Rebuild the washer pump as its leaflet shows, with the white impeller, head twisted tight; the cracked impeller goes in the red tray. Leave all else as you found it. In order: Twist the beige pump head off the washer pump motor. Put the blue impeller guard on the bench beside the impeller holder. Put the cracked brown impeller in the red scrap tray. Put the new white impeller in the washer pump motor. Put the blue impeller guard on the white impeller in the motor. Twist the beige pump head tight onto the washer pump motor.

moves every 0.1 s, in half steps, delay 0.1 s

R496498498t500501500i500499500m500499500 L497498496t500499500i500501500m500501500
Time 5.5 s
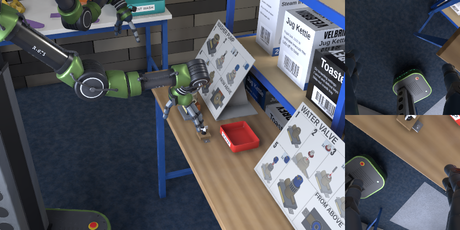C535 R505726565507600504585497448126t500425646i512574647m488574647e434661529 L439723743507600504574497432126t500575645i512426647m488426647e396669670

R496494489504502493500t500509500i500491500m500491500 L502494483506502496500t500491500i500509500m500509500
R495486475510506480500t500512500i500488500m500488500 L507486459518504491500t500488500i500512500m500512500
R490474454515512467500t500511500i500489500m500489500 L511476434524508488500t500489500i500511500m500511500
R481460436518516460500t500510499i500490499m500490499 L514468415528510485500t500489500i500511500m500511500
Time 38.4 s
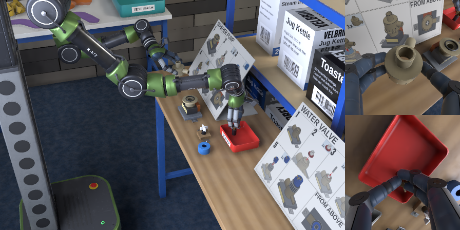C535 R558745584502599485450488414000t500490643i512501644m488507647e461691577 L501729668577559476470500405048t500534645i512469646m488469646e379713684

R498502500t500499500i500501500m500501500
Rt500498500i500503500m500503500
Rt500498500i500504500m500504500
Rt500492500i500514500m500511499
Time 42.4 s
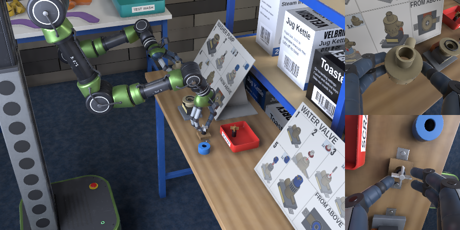C535 R526748588496598482418487444024t500479646i512520646m488520646e429709580 L501729668577559476470500405048t500534645i512469646m488469646e379713684

Rt500506500i500495500m500495500
Rt500505500i500495500m500495500
Rt500506500m500495500
Rt500506500i500495500m500495500
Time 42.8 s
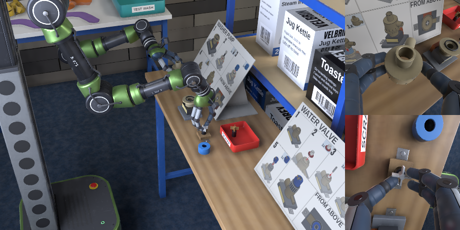C535 R526748588496598482418487444011t500486646i512514647m488514647e429709580 L501729668577559476470500405048t500534645i512469646m488469646e379713684

Rt500506500i500495500m500495500
Rt500501500i500498500m500495500
Rt500500499i500500499m500495500
Rt500508497i500494498m500496499
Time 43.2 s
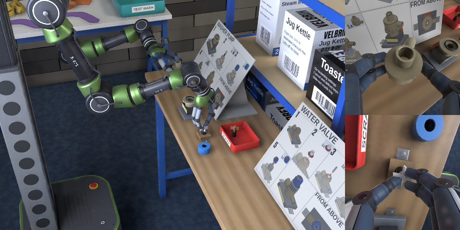C535 R526748588496598482418487444004t500489646i512512647m488508647e429709580 L501729668577559476470500405048t500534645i512469646m488469646e379713684

Rt500520490i500485494m500489494
Rt500529483i500476489m500481489
Rt500530480i500472485m500479487
Rt500528482
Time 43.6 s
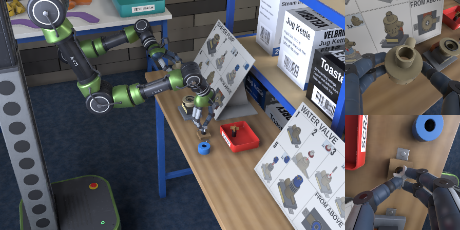C535 R526748588496598482418487444000t500493644i512511647m488505645e429709580 L501729668577559476470500405048t500534645i512469646m488469646e379713684

Ri500473486
Rt500527483
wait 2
R498484500
R498466500
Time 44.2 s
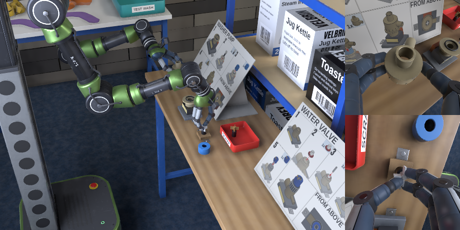C535 R526748588496598482418487444000t500494644i512511647m488505645e429709580 L501729668577559476470500405048t500534645i512469646m488469646e379713684

R498444504
R495428510498498500500
R488416533498496502500
R480414561498494502500
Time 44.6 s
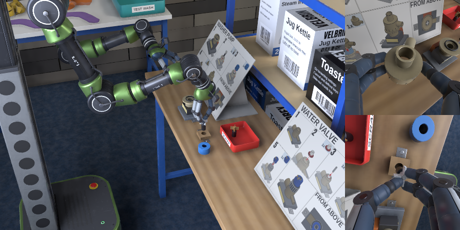C535 R526739589497598482419487444000t500494644i512511647m488505645e431709580 L501729668577559476470500405048t500534645i512469646m488469646e379713684

R472422588498492502500
R466438608496490502500
R462458618496490502500
R459472621496490502500
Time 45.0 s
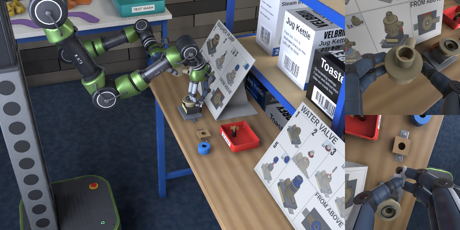C535 R521727603497598480422485440000t500494644i512511647m488505645e433707584 L501729668577559476470500405048t500534645i512469646m488469646e379713684

R461486620498492502500
R464494610498494502500
R472506588500496502500
R478516563500496502500
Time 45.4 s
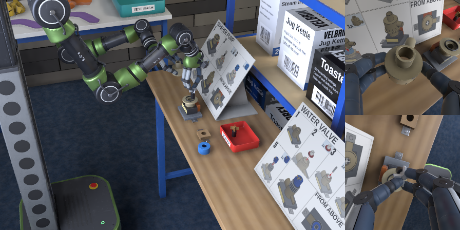C535 R515725623497597477424483437000t500494644i512511647m488505645e433706592 L501729668577559476470500405048t500534645i512469646m488469646e379713684

R487524535t500526484i500473485
R493524516
R496518504
hold
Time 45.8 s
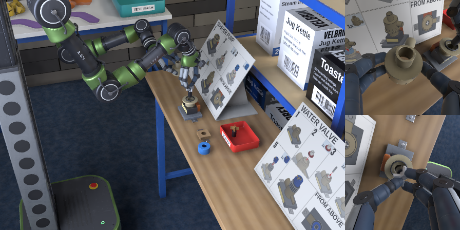C535 R513728629497597477425482436000t500494644i512511647m488504645e432706594 L501729668577559476470500405048t500534645i512469646m488469646e379713684

hold
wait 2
R498500498
R498504498
R500510498
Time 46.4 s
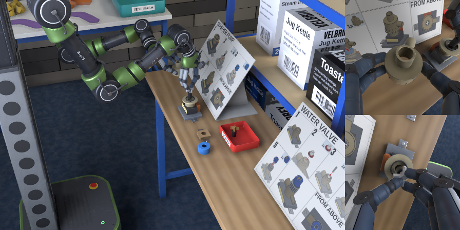C535 R513729629497597477426483436000t500494644i512511647m488504645e432707594 L501729668577559476470500405048t500534645i512469646m488469646e379713684

R498512500
R498512500
R498512500
R498512500
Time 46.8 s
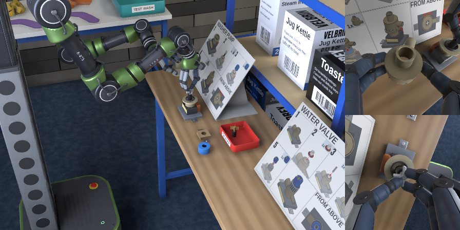C535 R513731629497597477426482436000t500494644i512511647m488504645e431707594 L501729668577559476470500405048t500534645i512469646m488469646e379713684

R498512500
R498512500
R498512500
R498512500
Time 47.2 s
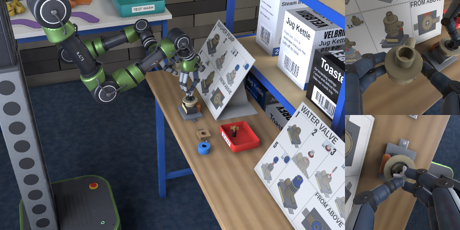C535 R513733629497597477426482436000t500494644i512511647m488504645e430707593 L501729668577559476470500405048t500534645i512469646m488469646e379713684

R498512500t500526485i500472485
R498512500
R498512500
R498510500
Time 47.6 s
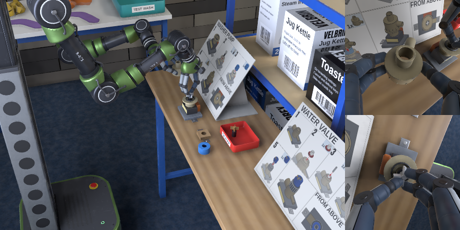C535 R514736629497597477425483436000t500493644i512510646m488504645e430708593 L501729668577559476470500405048t500534645i512469646m488469646e379713684

hold
R498502498
hold
hold
